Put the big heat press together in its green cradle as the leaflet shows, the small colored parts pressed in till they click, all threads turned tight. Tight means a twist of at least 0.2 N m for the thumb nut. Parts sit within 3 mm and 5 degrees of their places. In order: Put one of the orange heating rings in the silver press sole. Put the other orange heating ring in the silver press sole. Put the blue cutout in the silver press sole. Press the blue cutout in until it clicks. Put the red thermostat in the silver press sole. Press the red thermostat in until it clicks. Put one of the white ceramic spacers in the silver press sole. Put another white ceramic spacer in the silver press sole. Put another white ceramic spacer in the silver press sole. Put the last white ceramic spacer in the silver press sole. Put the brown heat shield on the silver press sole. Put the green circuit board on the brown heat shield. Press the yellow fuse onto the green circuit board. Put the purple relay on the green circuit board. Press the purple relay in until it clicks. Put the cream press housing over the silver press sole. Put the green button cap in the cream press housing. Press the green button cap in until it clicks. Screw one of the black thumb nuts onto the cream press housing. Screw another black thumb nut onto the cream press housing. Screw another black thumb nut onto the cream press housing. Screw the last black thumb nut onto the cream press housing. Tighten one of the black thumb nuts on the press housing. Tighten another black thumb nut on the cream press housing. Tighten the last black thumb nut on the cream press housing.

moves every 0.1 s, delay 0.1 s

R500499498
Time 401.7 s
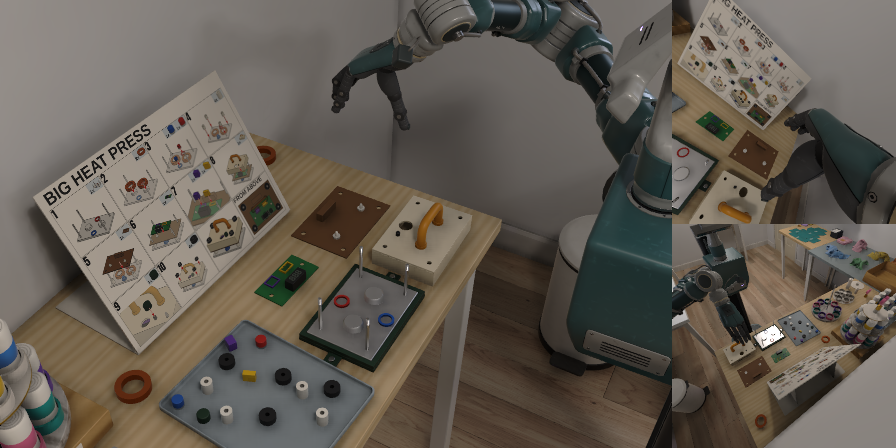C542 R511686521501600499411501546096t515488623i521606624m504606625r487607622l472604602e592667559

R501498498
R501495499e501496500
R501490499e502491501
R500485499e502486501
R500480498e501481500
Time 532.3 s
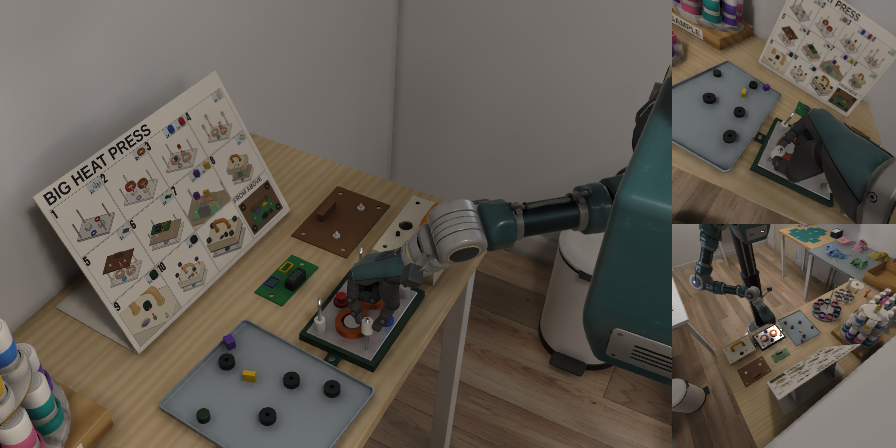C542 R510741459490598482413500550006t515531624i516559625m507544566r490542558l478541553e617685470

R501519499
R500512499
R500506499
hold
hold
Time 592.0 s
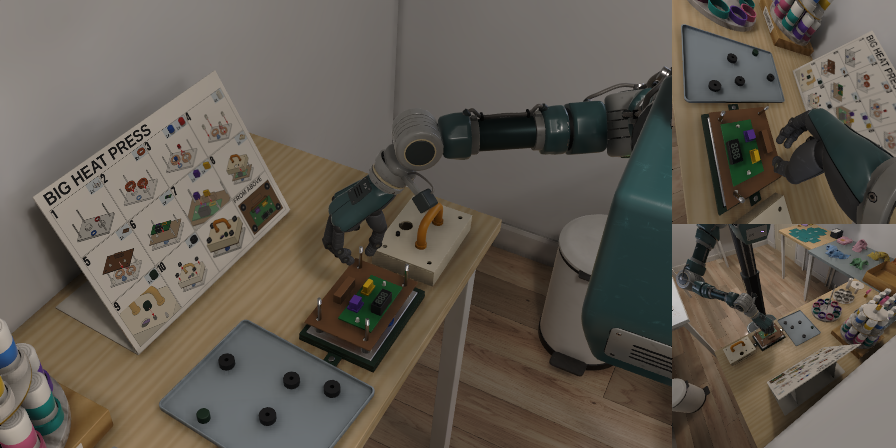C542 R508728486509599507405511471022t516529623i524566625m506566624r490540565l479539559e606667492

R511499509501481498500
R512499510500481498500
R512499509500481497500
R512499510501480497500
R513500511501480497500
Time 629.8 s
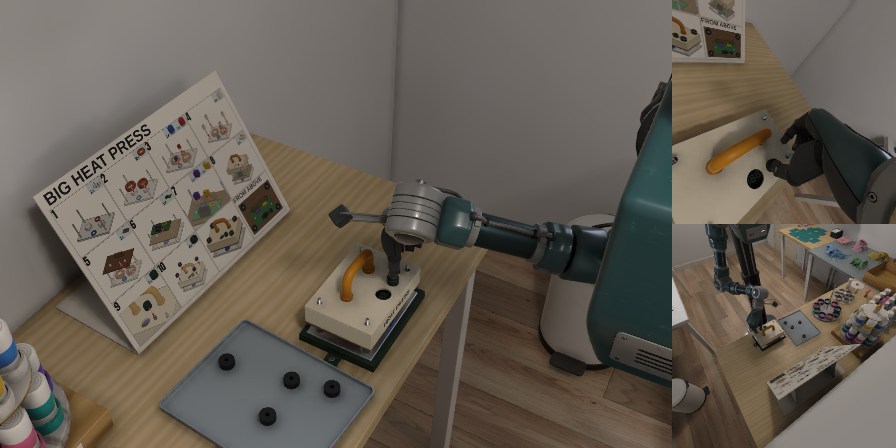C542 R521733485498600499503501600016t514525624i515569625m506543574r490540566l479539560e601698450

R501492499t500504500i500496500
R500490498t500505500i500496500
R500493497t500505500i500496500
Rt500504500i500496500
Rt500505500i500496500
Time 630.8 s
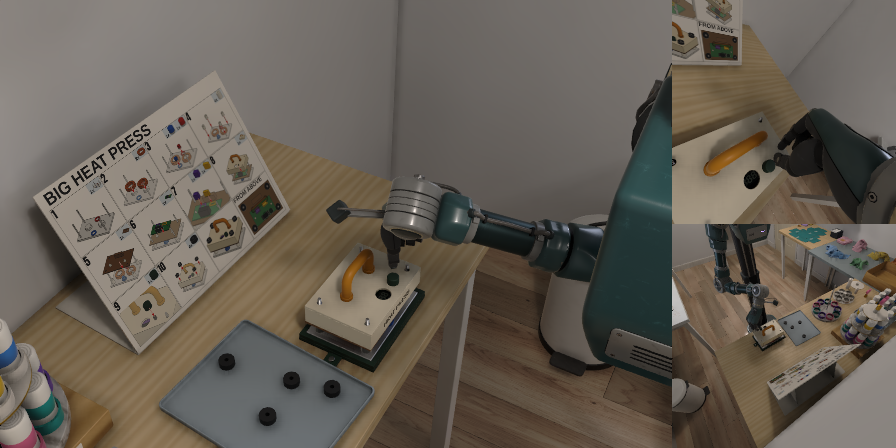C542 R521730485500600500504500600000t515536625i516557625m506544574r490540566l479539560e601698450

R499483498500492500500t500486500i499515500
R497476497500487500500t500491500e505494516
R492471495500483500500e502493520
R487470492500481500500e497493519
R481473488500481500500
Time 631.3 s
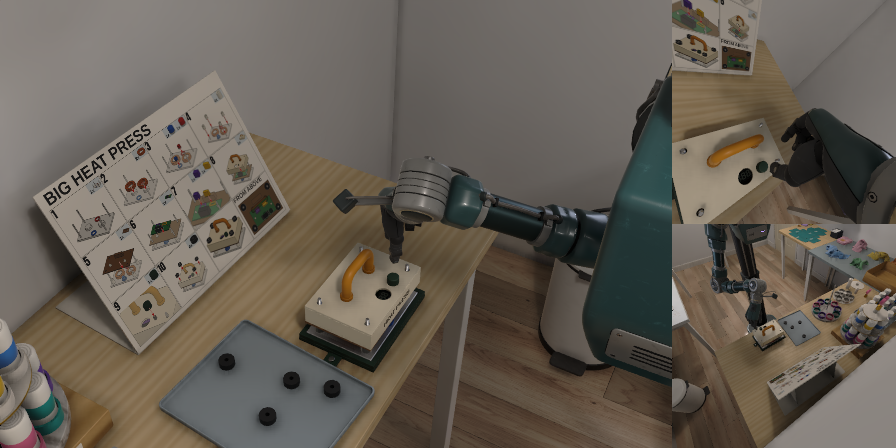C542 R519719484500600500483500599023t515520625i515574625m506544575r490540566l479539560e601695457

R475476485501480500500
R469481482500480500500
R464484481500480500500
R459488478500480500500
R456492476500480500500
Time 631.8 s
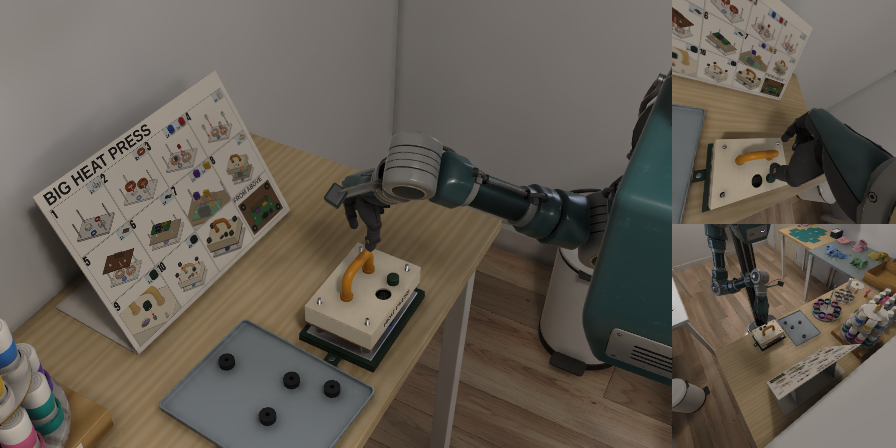C542 R503709476500600500450500587024t515520625i515574625m506544575r490540566l479539560e589693462

R455494475500480500500
R456495476500481500500e468493504
R457496476500481501500
R458497477500480501500
R460500478500480501500
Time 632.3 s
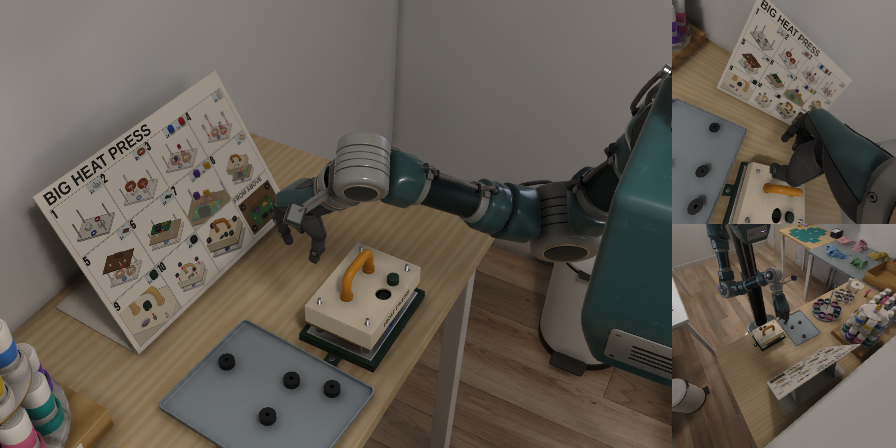C542 R483707466501600500426500567024t515520625i515574625m506544575r490540566l479539560e576691463

R462503480500480500500
R467508482500480500500
R471512484500480501500
R476519486500480501500
R479523488500481500500
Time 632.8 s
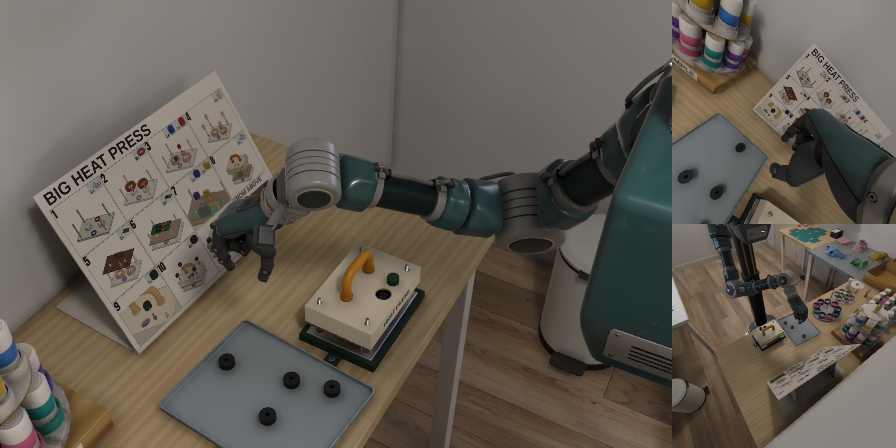C542 R463710455500600501406500534024t515520625i515574625m506544575r490540566l479539560e562686463

R483529490500481500500
R486533493500480501500
R492539495500480501500
R496543497499481500500
R499545498500482500500
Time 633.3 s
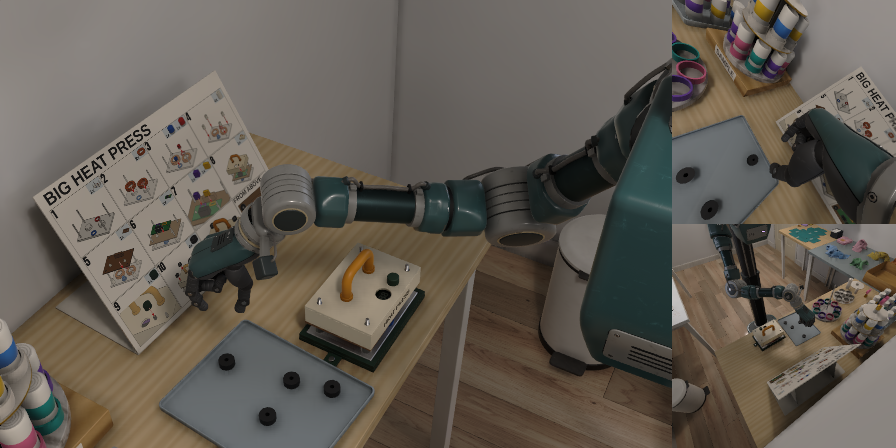C542 R455727452500600501400500499024t515520625i515574625m506544575r490540566l479539560e560684464

R500543500500483500500
R500534500500486500500
R500522500500491501500
R501511499500495501500
hold
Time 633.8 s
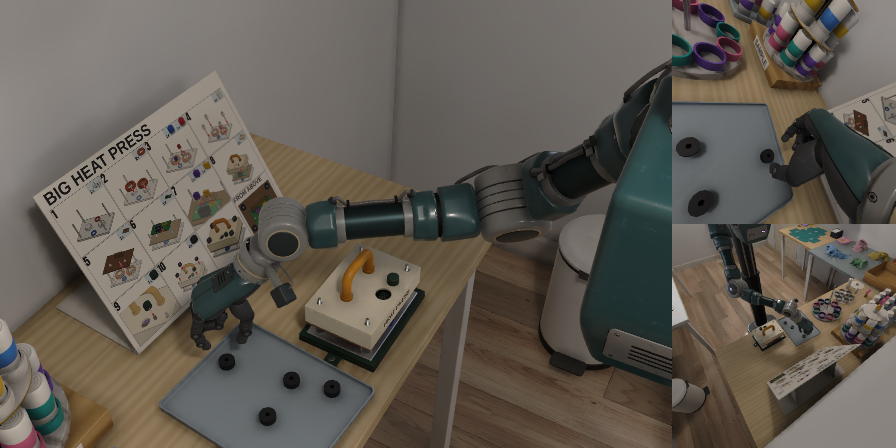C542 R455743452500600500403500476024t515520625i515574625m506544575r490540566l479539560e558683464

hold
hold
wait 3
R500503498
R500508498
R500516498
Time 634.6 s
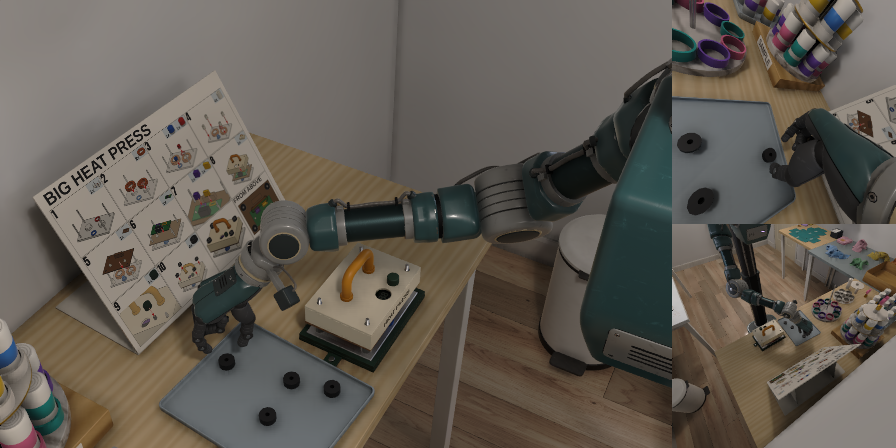C542 R455745452500600500403500475024t515520625i515574625m506544575r490540566l479539560e558684463

R501520499
R501518499
R501512499
R500505499
hold
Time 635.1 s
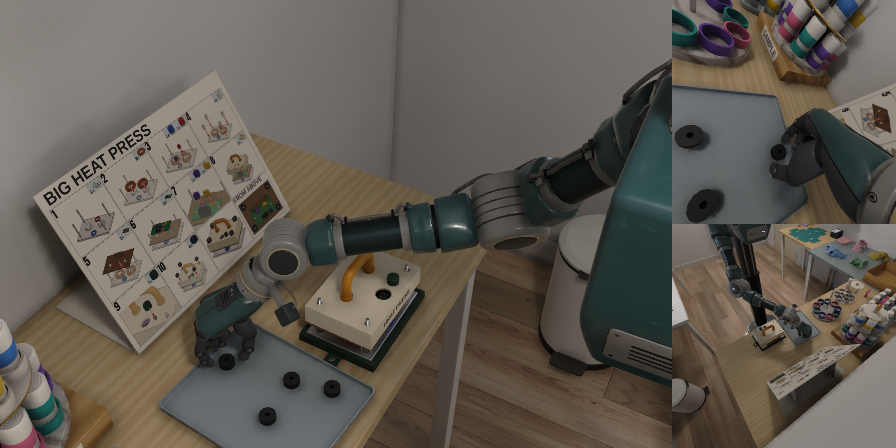C542 R455753452500600500403500475024t515520625i515574625m506544575r490540566l479539560e557684461

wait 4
R501500499
hold
hold
R501499499t500507500i500494500
Rt500512500i500489500
Rt500506500i500493500
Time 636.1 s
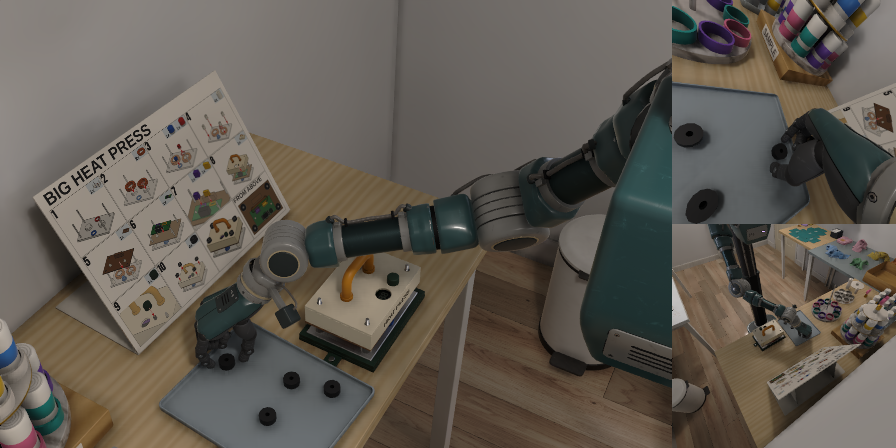C542 R455754452500600500403500475015t515526625i515569626m506544574r490540566l479539560e557684461

Rt501506499i501495499m500500499r500500499l500500499
Rt501510497i502491497m500500497r500500497l500500497
Rt501514496i502488496
Rm500500497r500500497l501500497
Ri501489497m500500497r500500497l501501497
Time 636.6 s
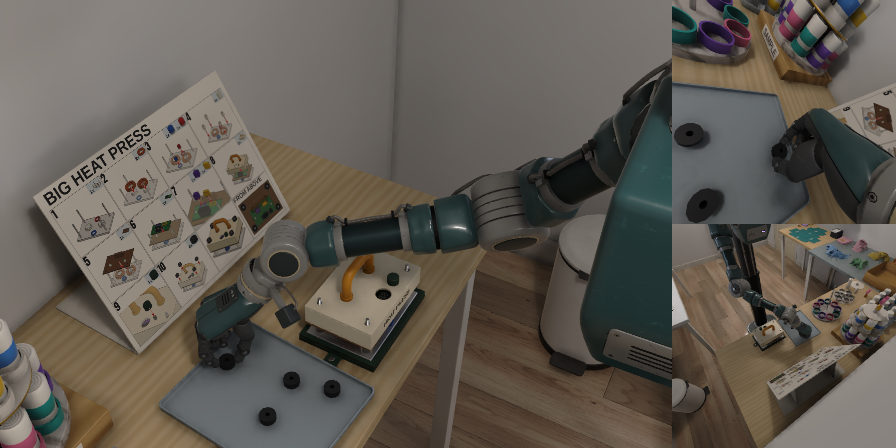C542 R455754452500600500403500475009t514530624i516565625m506544571r490540563l479539557e557684461

Rm500500497
Rm500500497r500500497l500501498
R501494499
R504488500500501500500t503511497m500500497r500501497l500500498
R508483502500506500500
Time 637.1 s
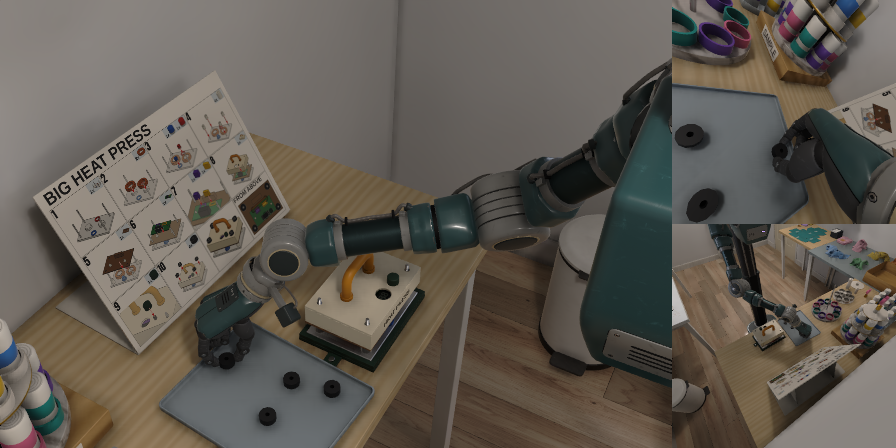C542 R455752452500600500403500475009t514530624i516565625m506544567r490540560l479540554e557684461

R513481504500512500500m500500497r500501498l500501498
R519477507500516500500
R527473510500518500500
R534470514500518500500m500501498r500501499l500501499
R539468517500518500500
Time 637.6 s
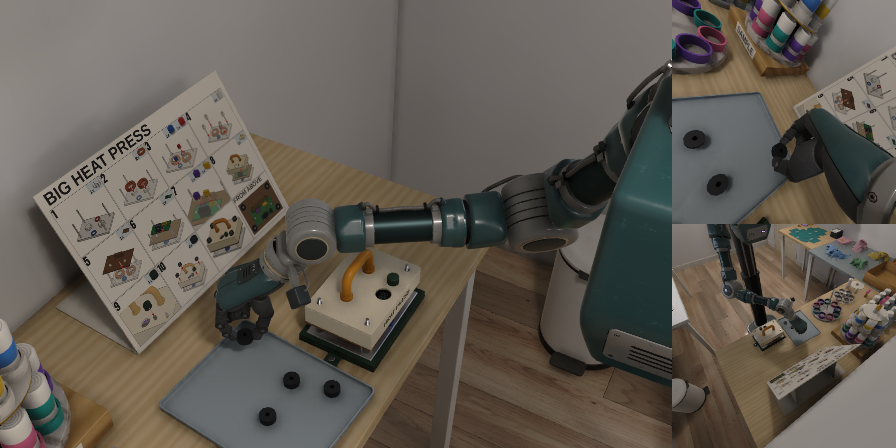C542 R466739457500600500400500502010t515530624i516565625m506544564r490541557l478541551e572689465

R541469518500518500500
R541471517500518499500r499501499e535501509
R538477515500518499500
R532482513500518499500
R524490509500517499500
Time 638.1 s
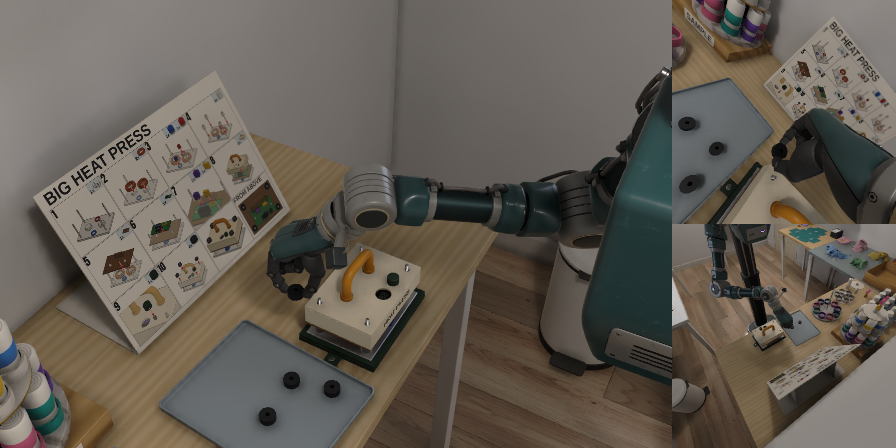C542 R486726466500600500406500533010t515530624i516565625m506545563r490542556l478542551e590690467

R517496507500515500500
R510503503500510500500
R506507501500505499500
R503506500
hold
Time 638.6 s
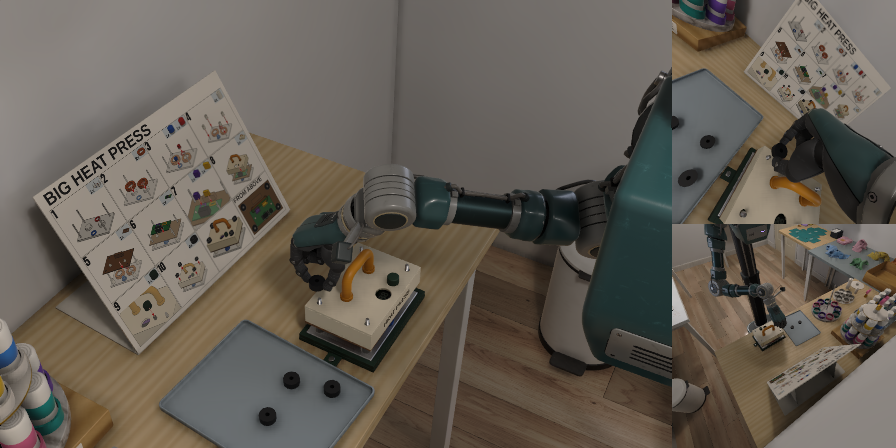C542 R491727468500600500412500548010t515530624i516565625m506545563r489542556l478542551e593692465

hold
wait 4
R501504499
R502508498
R502512498
R501512498
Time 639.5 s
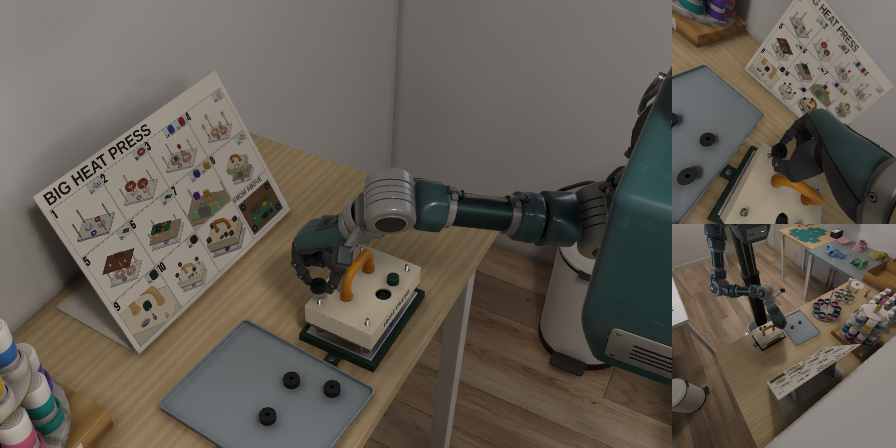C542 R491728468501600500412501548010t515530624i516565625m506545563r489542556l478542551e594692464

R501511498
R500508498
R500507499
R500506499
hold
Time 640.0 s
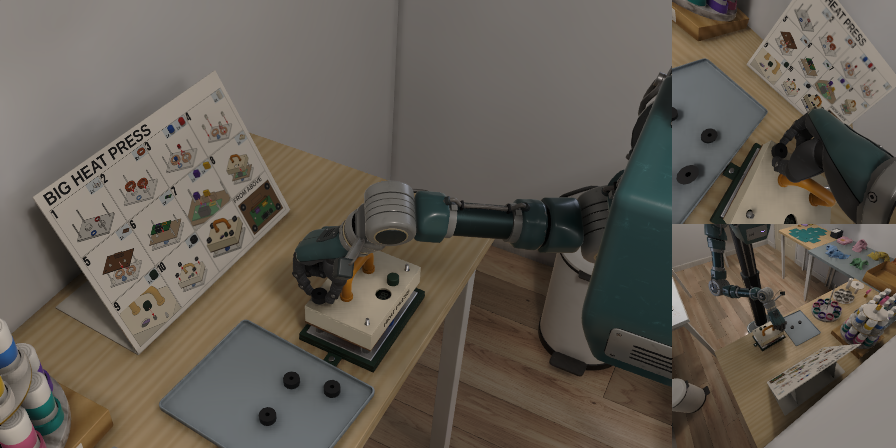C542 R492734468501600500412501548010t516530624i516565625m506545563r489542556l478542551e595693463

hold
R501500498
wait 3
Rt501506499i501494499
R501500498501499500500t500499500i500499500
R500500498504497499500i500501500
R500500497508495497500t500498500i500501500
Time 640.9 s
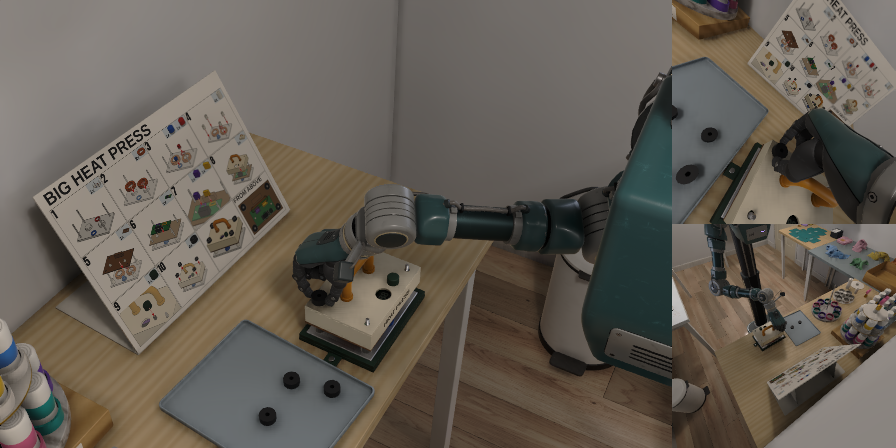C542 R492735468501600502411500546012t515529624i515567625m506545563r489542556l478542551e595693463

R499500497510493495500t500498500i500502500
R498499499510493495500t500498500
R493499509
R490499516502498499500t500497500m500500502r500499501l500499501
R491498508i500499500
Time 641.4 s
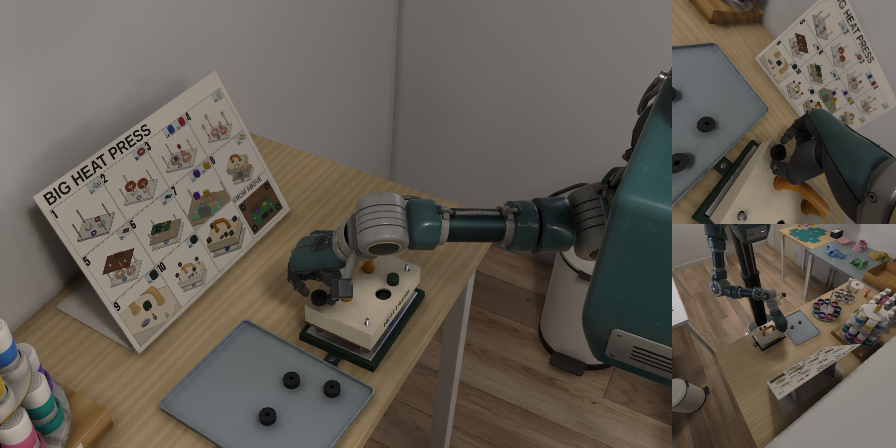C542 R490735471506599514407501538021t516521625i515569625m506545563r490542556l478542551e591692465

R494499491r500500501
R490499479t500506499
R488498476t503507499
R505498476t506510499
R527499481t505511499e526502499
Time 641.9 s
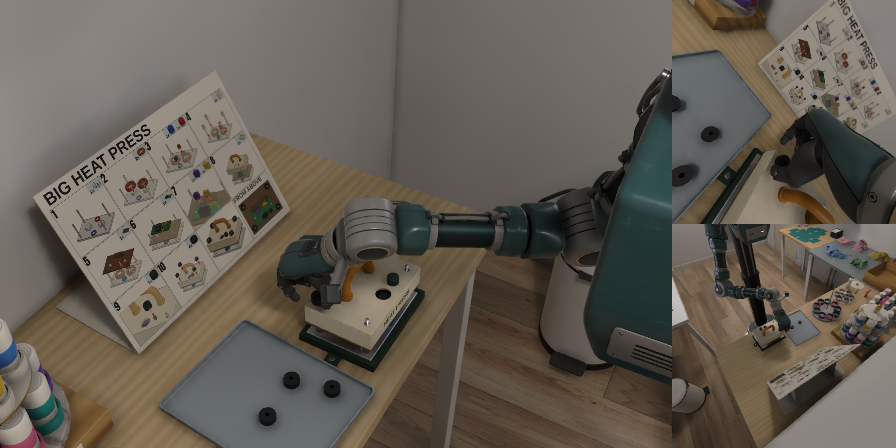C542 R486735465506599514407500538020t514521624i515568625m506545564r490542557l478541552e587693462

R529500497t501502500i500501500m500499503r500500502l501499502
R514499513t500498501m500499505r500500504l501499504
R504499518t499497501m500500506r500499503l501499503
R504500520i498502500m500500505r500500502
R493500525t499499500i498501500r500500502l500500502
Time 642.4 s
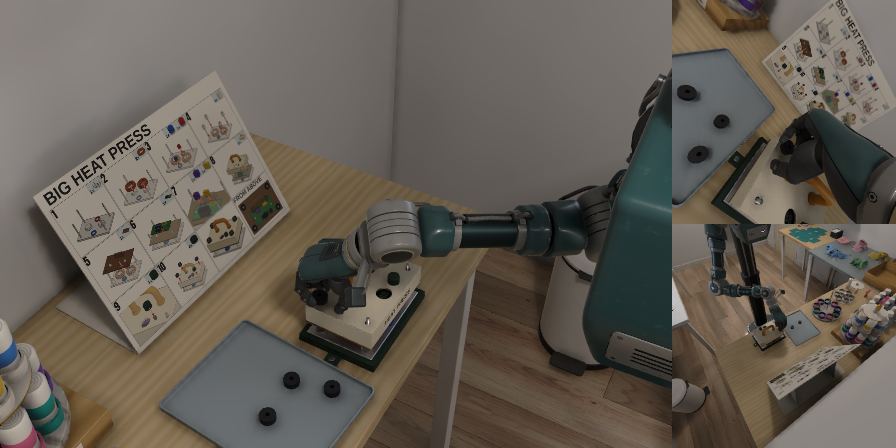C542 R494734465505599513407500536017t516525625i517571626m506544570r490541561l478540555e595693464

R480501526i498496499r500500502
R479499507i499495499r500500502
R488499486i500499500m500500501r500500502l501500502
R490498476
R489498475t506502500m500500501
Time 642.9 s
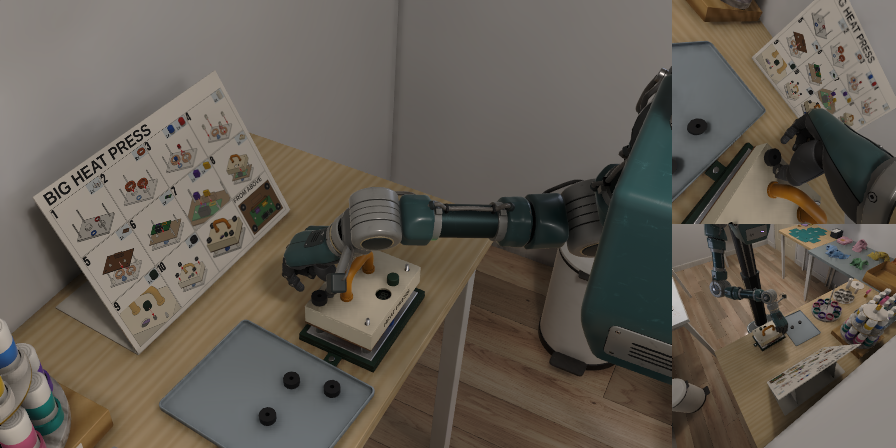C542 R489735471507599514407501538021t509521624i515570625m506544572r490541564l478540558e590692465

R506498475t509507499r500499501l500499501
R527500480t507510499
R529501496t501503500m500500501r500499501
R514499513t499500500
R504499518r500500501e505493513
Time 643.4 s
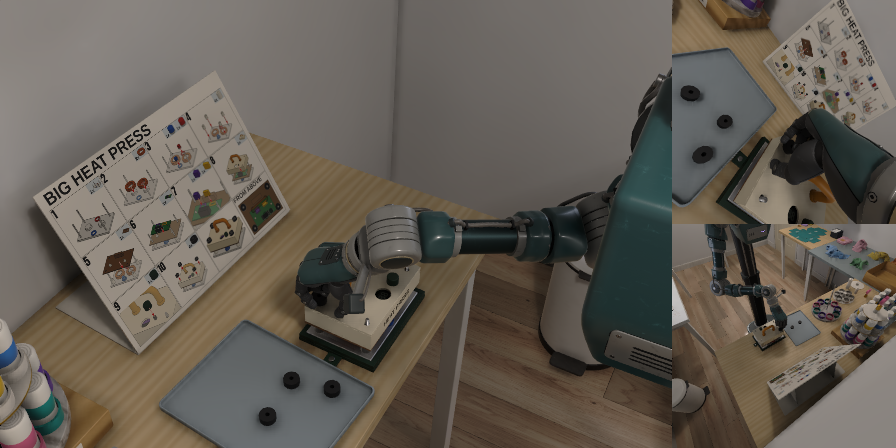C542 R494734463505599514407500537017t516525624i517570626m506543574r490540565l478539559e595693462

R503500520t499499500e504493513
R493500523
R480500521i498493499
R479499505i499495499
R487499486i499499500
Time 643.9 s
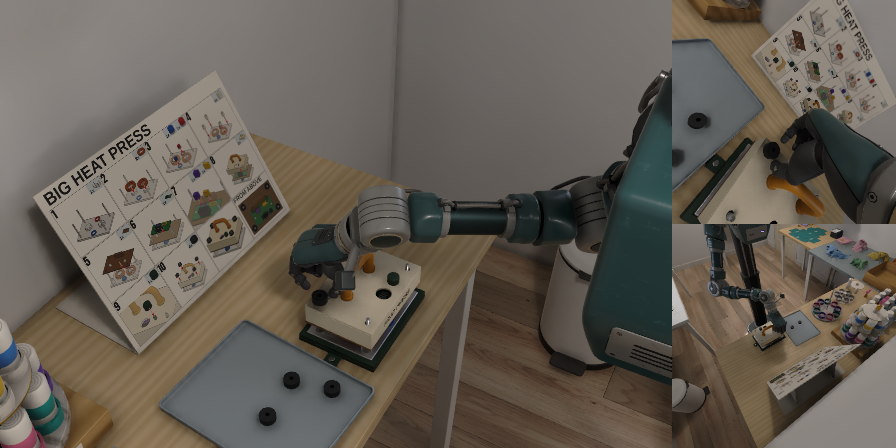C542 R489735473506599514407501538019t514522625i515569625m506543574r490540566l478539559e591691466

R490499477
R489498475i500501500
R506498475t508507500
R527500480t507510499
R529501497t502503500
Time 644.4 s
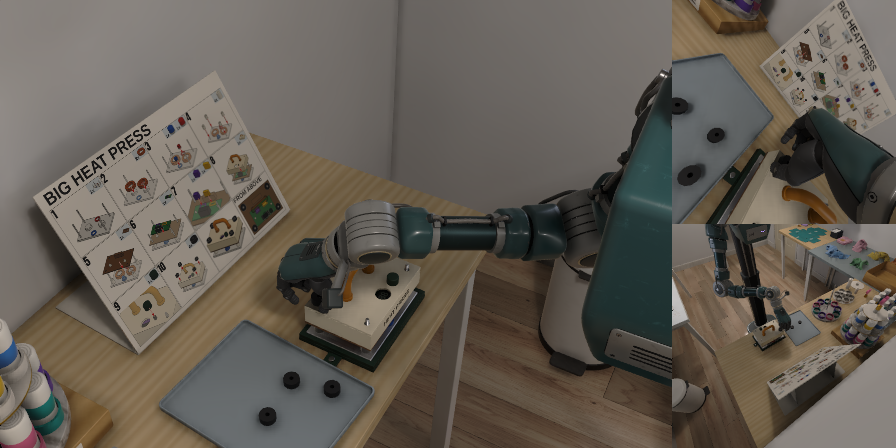C542 R491735462506599514407500538018t516524624i515570625m506543574r490540566l478539559e592694461

R514499513t499500500
R504499518
R504500520
R493500523i498496500
R480500521i499492499e478495508
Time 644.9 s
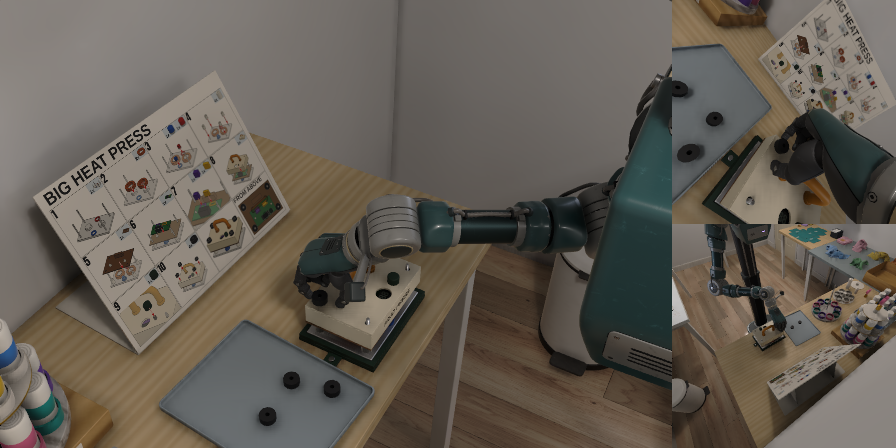C542 R494735470506599514407500537019t515524624i515573626m506543574r490540566l478539559e595692465

R479499504e478498502
R488499486i500499500
R490499477
R489499475i500501500
R506499475t508507500
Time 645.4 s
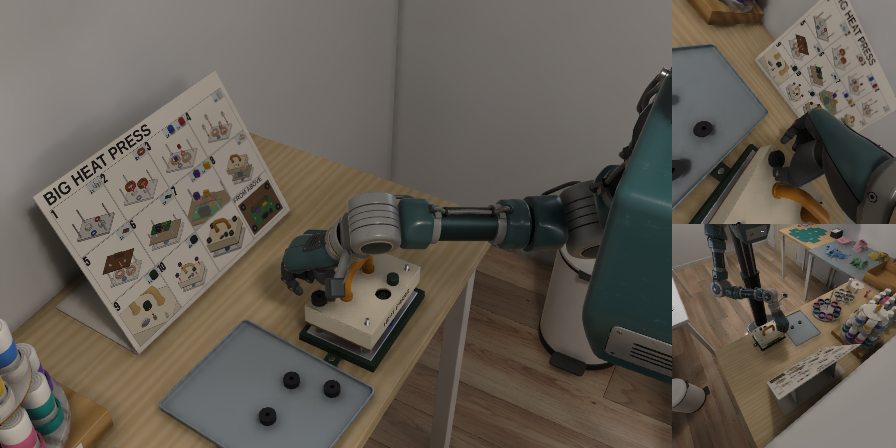C542 R487735467506599514407501538025t511517625i515570625m506543574r490540566l478539559e588692463

R527499481t507510499
R529500497t502503499
R514499513t499500500
R504500518t498498500
R504500520
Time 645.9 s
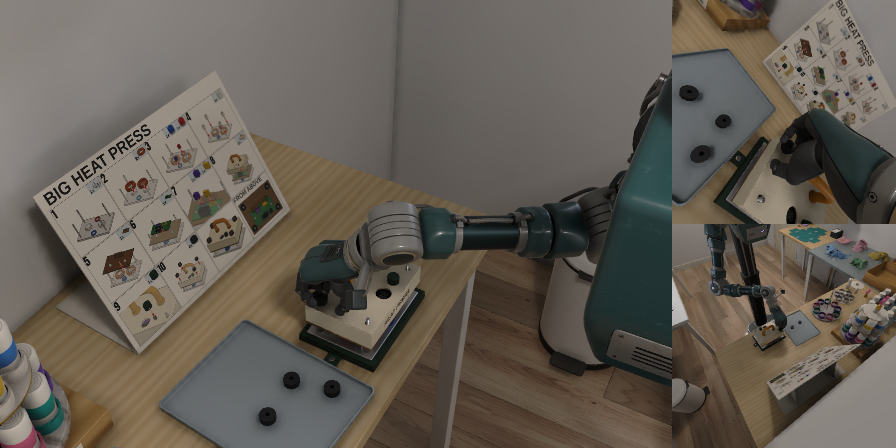C542 R494734464505599514407500537018t516525624i517571626m506544574r490540566l478539559e595693463

R493500523i498496500
R480500521i499492499
R479499505
R488499486i500499500
R490499477i500501500
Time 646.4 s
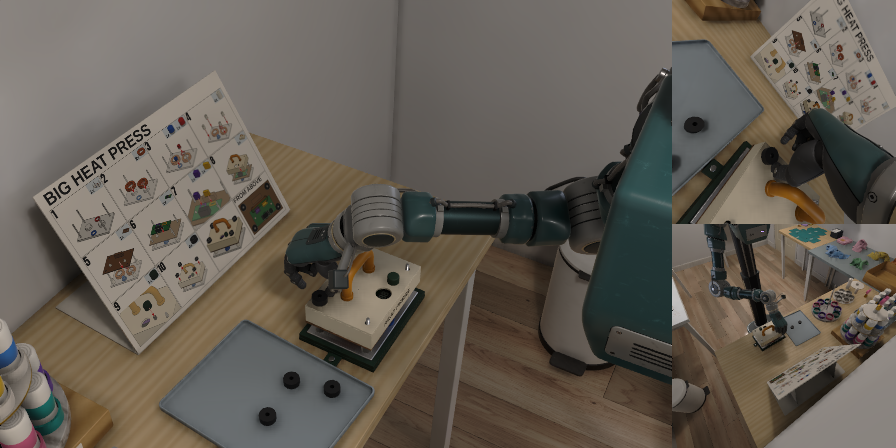C542 R489735472506599514407501538020t512522624i515569625m506543574r490540566l478539559e591691466

R488499478t505503500
R500498489t508507500e500501500
R517499502t507510500e518497508
R520500508t502506500
Rt499502500
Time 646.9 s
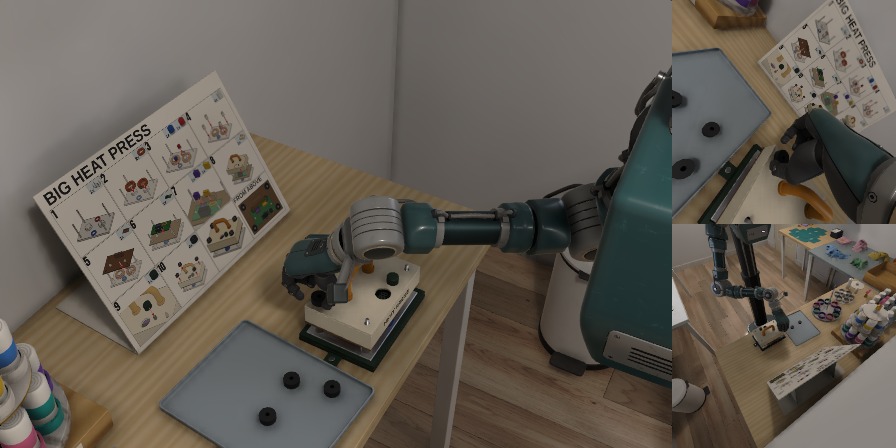C542 R491735468506599514407500538016t517525625i515570625m506544574r490540566l478539559e592692465

R502500498t498499500
R500500497t498498500
hold
hold
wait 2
R494499510
